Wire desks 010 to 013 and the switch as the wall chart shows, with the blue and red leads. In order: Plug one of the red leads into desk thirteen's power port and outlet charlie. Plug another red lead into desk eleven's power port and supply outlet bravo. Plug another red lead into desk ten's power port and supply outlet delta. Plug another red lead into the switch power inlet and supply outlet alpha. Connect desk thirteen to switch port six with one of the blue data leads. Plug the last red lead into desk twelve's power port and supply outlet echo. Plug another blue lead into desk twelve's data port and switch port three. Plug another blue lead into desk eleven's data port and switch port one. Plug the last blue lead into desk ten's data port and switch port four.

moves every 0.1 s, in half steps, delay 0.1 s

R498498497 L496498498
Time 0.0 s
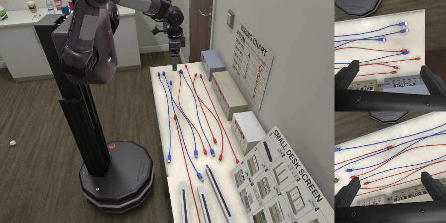C540 R503647512500600500510500600110e438550467 L493646609500600500510500600110e421564632

R497500500
R496504508504504499500
R494510519509508499500 L499498498
R495514531513512498500e527516476
R493516542518518497500e536522464
R492514553523526498500e540530456
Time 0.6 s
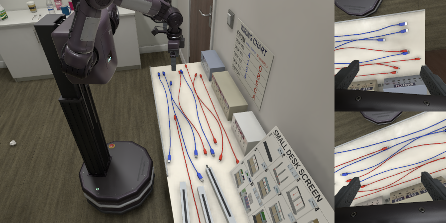C540 R502650518501600507518492598110e443553461 L493646609500600500510500600110e421564632

R492508560529532499500e544538448
R494500564535540497500e547548439
R500488562539548499500e547558432
R508474556544554503500e544568428
R521460542548562505500e536576424
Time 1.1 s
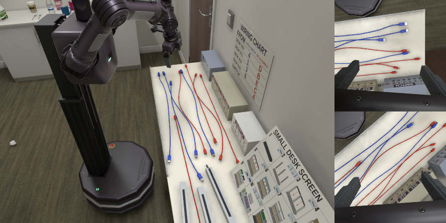C540 R502650535511593536552464578110e454567444 L493646609500600500510500600110e421564632

R534448523550568508500e528584423
R546440499553572508500e519590424
R559436472554578510500e508594423
R568438444554580510500e496592429
R572442416553580511500e484588433
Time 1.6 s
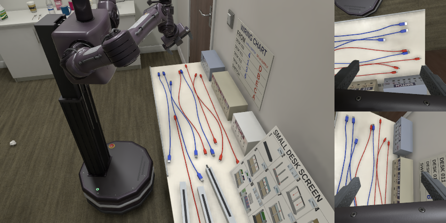C540 R515635535540569560586449503110e458592422 L493646609500600500510500600110e421564632

R570448392551580510500e474582440
R564458374547578508500e467574447
R557466365544574506500e460566452
R543472362541568502500e458556459
R531480369534562500500e458544466
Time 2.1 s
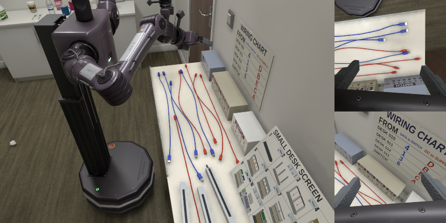C540 R533623502576548543560473425110e447611407 L493646609500600500510500600110e421564632

R520486382528552497500e463534473
R510488399522544496500e470530480
R504490420515534497500e479518485
R502492444510522497500e483512490
R499496471506512498500
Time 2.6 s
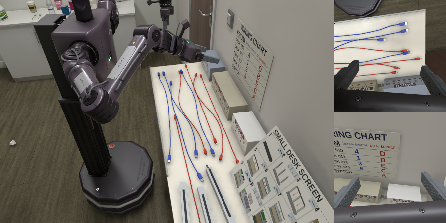C540 R538620474590539517522492403110e438618401 L493646609500600500510500600110e421563632

R499498491
hold
hold
hold
hold
hold
